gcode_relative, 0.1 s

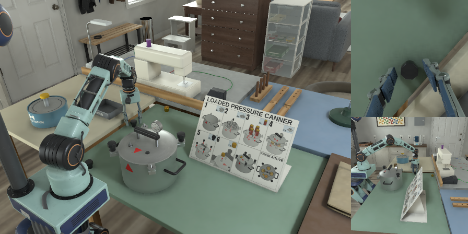R 613 235 797, 0 -1 -100, -78 63 -1, 58. Base. Camera -410 -775 1692, 69 49 -53, 56 -83 -4

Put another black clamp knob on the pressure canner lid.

G91 G1 X0.0 Y-0.2 Z-0.3 A0.5 B0.1 C0.0 S23.8
